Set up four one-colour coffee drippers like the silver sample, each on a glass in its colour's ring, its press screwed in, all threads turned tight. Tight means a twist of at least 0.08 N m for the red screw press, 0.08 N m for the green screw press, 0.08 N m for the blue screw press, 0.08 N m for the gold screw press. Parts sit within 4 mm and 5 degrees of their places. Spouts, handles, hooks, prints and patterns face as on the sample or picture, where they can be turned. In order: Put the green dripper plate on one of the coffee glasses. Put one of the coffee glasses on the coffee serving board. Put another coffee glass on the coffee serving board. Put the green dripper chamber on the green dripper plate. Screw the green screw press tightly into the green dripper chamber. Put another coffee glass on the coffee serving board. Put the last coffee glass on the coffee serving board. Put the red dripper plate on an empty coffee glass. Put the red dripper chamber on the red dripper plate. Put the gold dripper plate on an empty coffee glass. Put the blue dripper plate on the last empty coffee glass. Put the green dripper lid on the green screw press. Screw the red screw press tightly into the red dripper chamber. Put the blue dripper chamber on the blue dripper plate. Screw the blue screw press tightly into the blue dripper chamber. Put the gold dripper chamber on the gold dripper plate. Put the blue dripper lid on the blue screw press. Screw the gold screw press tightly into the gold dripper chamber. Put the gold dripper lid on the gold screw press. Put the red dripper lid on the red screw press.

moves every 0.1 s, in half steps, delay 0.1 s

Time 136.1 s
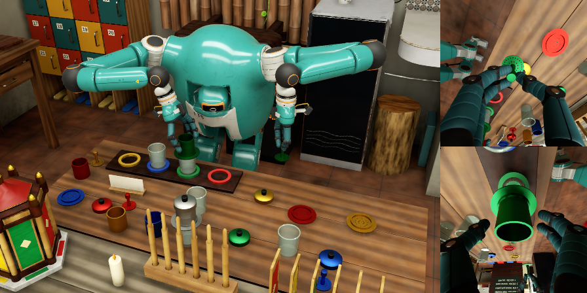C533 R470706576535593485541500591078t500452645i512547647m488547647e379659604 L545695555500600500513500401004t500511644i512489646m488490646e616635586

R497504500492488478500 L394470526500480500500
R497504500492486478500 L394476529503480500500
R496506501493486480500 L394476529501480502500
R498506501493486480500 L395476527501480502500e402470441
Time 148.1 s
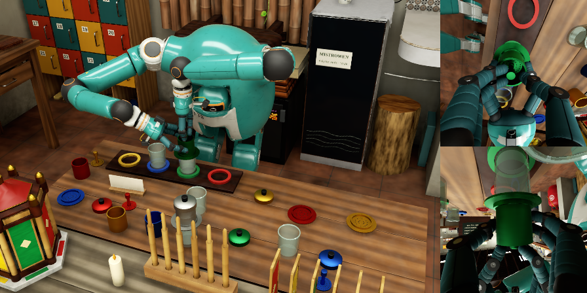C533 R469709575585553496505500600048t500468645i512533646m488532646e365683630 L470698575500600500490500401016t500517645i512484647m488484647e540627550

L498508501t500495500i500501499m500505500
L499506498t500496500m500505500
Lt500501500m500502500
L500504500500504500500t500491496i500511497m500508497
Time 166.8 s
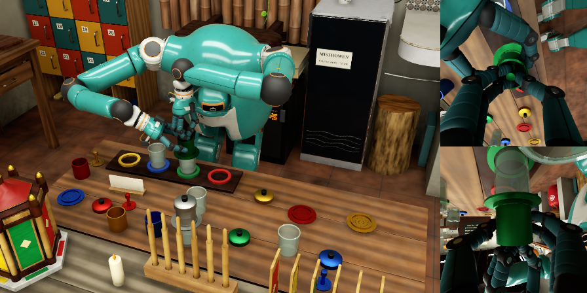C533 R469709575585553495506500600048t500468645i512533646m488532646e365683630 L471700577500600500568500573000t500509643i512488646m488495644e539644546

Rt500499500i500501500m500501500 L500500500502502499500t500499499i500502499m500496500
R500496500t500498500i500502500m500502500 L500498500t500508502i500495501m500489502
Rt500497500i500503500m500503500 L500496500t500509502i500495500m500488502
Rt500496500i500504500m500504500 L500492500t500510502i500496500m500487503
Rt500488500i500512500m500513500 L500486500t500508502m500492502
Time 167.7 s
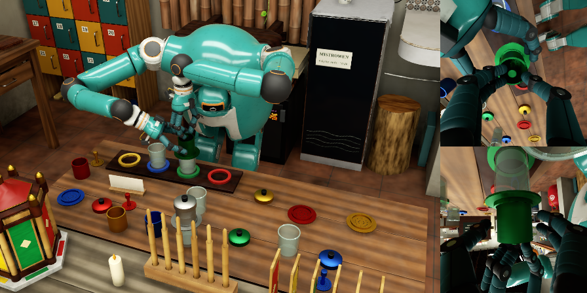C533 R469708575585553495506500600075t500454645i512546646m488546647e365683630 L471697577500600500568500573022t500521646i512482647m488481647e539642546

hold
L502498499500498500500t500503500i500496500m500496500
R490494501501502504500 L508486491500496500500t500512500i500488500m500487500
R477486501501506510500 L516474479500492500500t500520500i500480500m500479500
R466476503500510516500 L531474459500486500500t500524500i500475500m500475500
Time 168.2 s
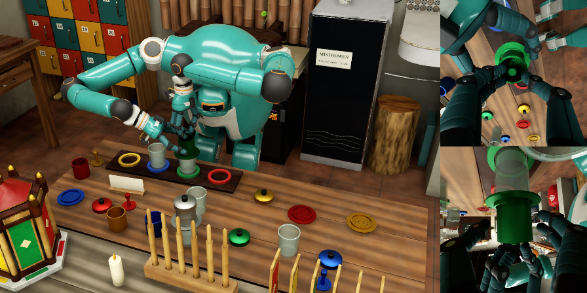C533 R468708575584554495506499600076t500453645i512546647m488546647e365682630 L472695576500600500567500574027t500523646i512478647m488479647e540641546

R460466505502512522500 L547484440500482500500
R463450502504514523500 L559496425500480500500m500489499
R473440496504514523500 L567502415500478500500e585504505
R493438480504514523500 L569506411499478498500e586502509
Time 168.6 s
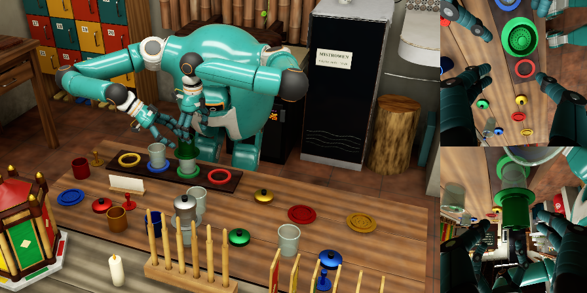C533 R460700576575566489515500599076t500453645i512546647m488546647e361670633 L481692564500600500558500582073t500546646i512455647m488455647e553641546

R512442461504514523500 L568510412499480498500e577508511
R525456445506514523500e542458416 L568514412500480500500e568510513
R530472436508514522500e552460412 L569516411500480500500
R533484431507514520500 L569514411499480498500
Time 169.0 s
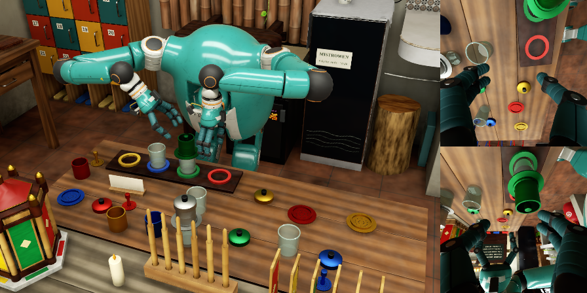C533 R461689568561578484526500597076t500453645i512546647m488546647e366659621 L496694545500600501544499590076t500547646i512454647m488453646e570642548

R533496431505514522500 L568518412499480498500
R532508432505514522500 L566518414497478500500
R532522435508514522500 L567520415498478501500
R530534439509514521500 L569522414500480500500
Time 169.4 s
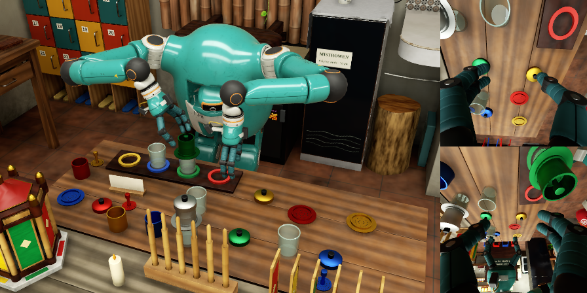C533 R468688553545588483535499594076t500453645i512546647m488546647e380653603 L511697526500600500529500596076t500547646i512454647m488453646e580645551

R528540440509514521500 L566524414499480498500
R527544441507514520500 L566524414499480498500
R528546443508514519500 L567526415499480498500
R528546446509514521500 L566526417498480501500
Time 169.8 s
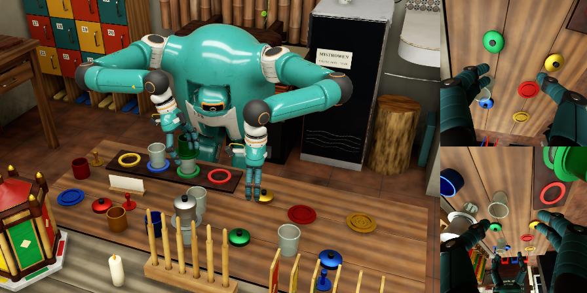C533 R473697540529595486545499589076t500453645i512546647m488546647e396652591 L526702507500600501514499599076t500547646i512454647m488453646e584648553

R526548447511514519500 L564528418498480501500
R524546454511514519500 L559526425499478498500
R519544461511514519500 L550526435499478498500
R514538473511514519500 L536526452499480498500
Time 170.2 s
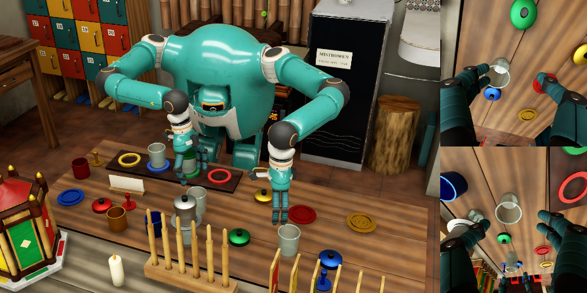C533 R479707529513599493554499584076t500453645i512546647m488546647e415654583 L540708489500600501498499600076t500547646i512454647m488453646e581652551

R508530485513512518500 L524528470499482498500
R503516495506508511500 L511518485497488500500
hold
hold
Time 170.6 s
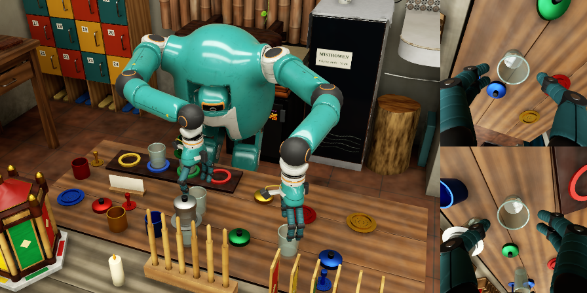C533 R481714526500600501561499579076t500453645i512546647m488546647e429655580 L546714482500600500485500599076t500547646i512454647m488453646e577655549

R500500500500500500500
hold
R500500500
R500502500t500505500i500496500m500496500 L500502500t500496500i500504500m500505500
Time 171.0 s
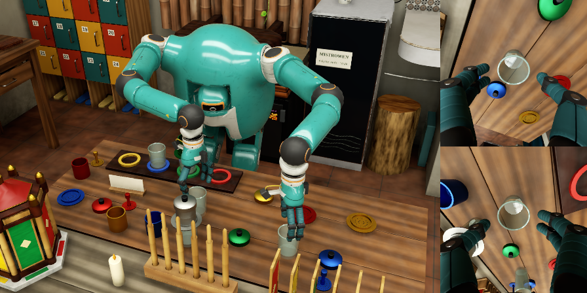C533 R480714526500600500561500579076t500453645i512546647m488546647e429655580 L545713482500600500485500599076t500547646i512454647m488453646e577655549

R500510500i500495500m500495500 L501510502
R502520499t500505500i500495500m500495500 L504520502501500502500t500496500i500504500m500505501
R502528499t500505500i500495500m500495500e502508499 L503528500t500496500i500505500m500505500
R502532499t500505500i500495500m500495500 L500532500t500496500i500505500m500505500e499506498
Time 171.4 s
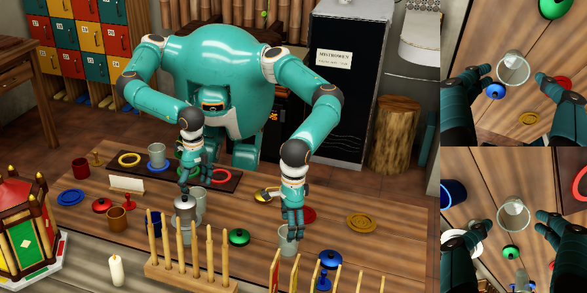C533 R481716526500600500561500579068t500457645i512542647m488542647e429656580 L546716482500600500485500599069t500543646i512457647m488458647e578656549

R500528500t500505500i500495500m500495500 L500528500t500496500i500505500m500505500
R500520500t500505500i500495500m500495500 L500518500t500495500i500505500m500505500
Rt500505500i500495500m500495500 Lt500495500i500505500m500505500
R500504500t500499500i500495500m500495500 Lt500495500i500505500m500505500
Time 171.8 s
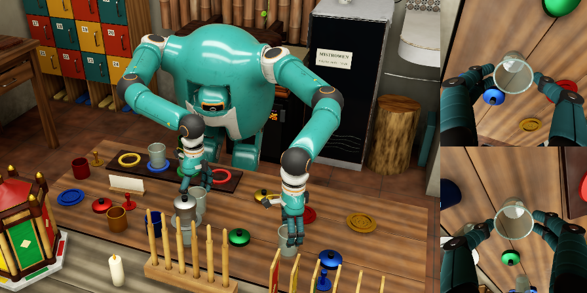C533 R481722525500600500561500579057t500463645i512537647m488537647e429659580 L546721482500600500485500599059t500539646i512463647m488463647e578657549

Rt500501500i500499500m500499500 Lt500500499i500501500m500505500
Rt500506499i500496499m500497499 Lt500495499i500504499m500503499
Rt500512498i500493499m500494499 Lt500489498i500507499m500506499
Rt500515497i500490498m500491498 Lt500484497i500510498m500509498
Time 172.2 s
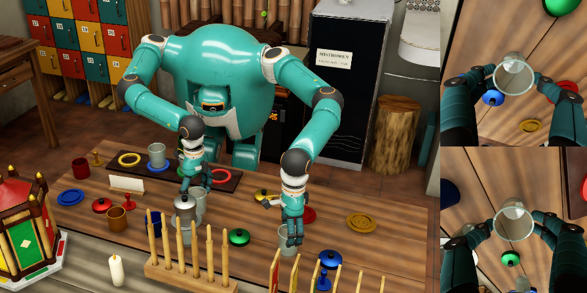C533 R481722525500600500561500579054t500464645i512535646m488534646e429659580 L546722482500600500485500599054t500536645i512465647m488466647e578657549

hold
Rt500514497i500489498m500490498 Li500512498m500511498
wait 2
R501482502500502500500 L500482500
R498462504500504500500 L498462501
R489442512500506500500 L492444515
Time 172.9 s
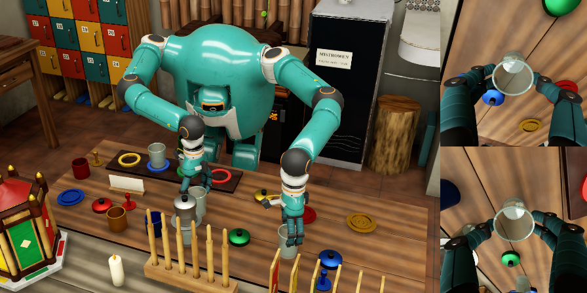C533 R481721526500600500562500579053t500465645i512535646m488534646e429658580 L546721482500600500485500599052t500535645i512465647m488466646e578657549

R476432525500510500500 L484434531
R461428540500510500500 L474430547
R448432553500510500500 L466432562
R442436561500510500500e416462528 L461438572
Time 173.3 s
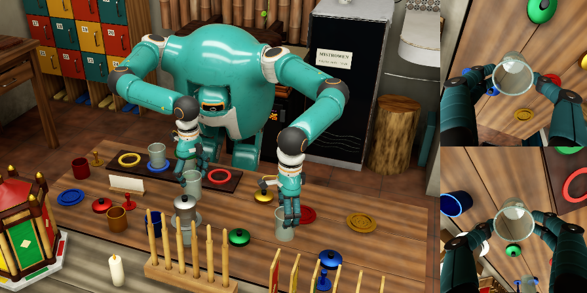C533 R476707530500600500566500575053t500465645i512535646m488534646e420651582 L543707488500600500485500599052t500535645i512465647m488466646e582650551

R439440564501510502500e419462534 L459444576
R434454568501512502500e418472539 L457462583
R431468573503512500500e416480546 L455478587
R429476574502510499500e419482552 L451488588
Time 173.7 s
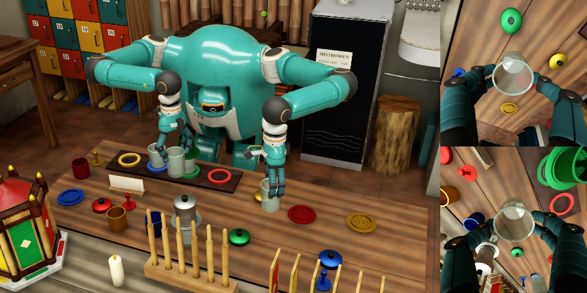C533 R462695544500600499572501569053t500465645i512535646m488534646e402644589 L534696505500600500485500599052t500535645i512465647m488466646e588645555

R428484576502510499500 L450496591
R428486576501510502500 L450498591
R428490576501510502500 L450500591
R428496576503510500500 L450500591
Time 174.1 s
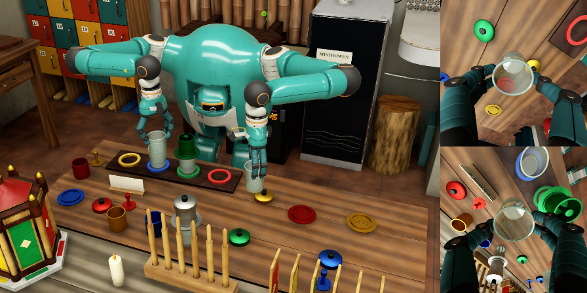C533 R447691561500600499577500563053t500465645i512535646m488534646e384641602 L523695524500600500485500599052t500535645i512465647m488466646e590643557

R426502574503510500500 L450504591e482494491
R428508576503510500500e438494591 L452510589e474494488
R431516573500510500500e444494596 L452520587e467498486
R440540563500510500500e455508587 L454536582
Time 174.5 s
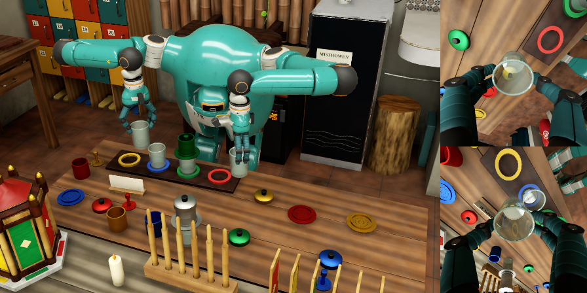C533 R431691577500600500582500557053t500465645i512535646m488534646e369641620 L513696544500600500485500599052t500535645i512465647m488466646e586642555

R451564551501510502500e465518571 L459550576
R462574539503510500500e477520553 L464552566
R472570529502510499500e483518542 L469548557
R483558520500510500500 L478542542
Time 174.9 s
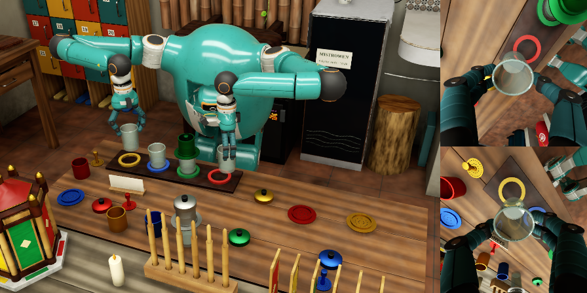C533 R420703589500600500586500551053t500465645i512535646m488534646e361643637 L504705561500600500485500599052t500535645i512465647m488466646e577644550

R489542512500510500500 L485532528
R495520504500506500500 L493516514
R498506501
L500500500
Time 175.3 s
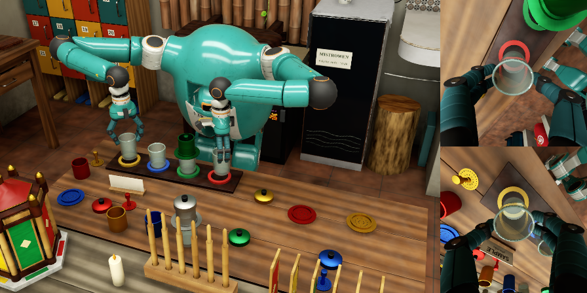C533 R417713592500600500589500545053t500465645i512535646m488534646e360646641 L500712568500600500485500599052t500535645i512465647m488466646e572648548

hold
R498502501 L498500501
R497512505 L493512501
R495520512 L487524500
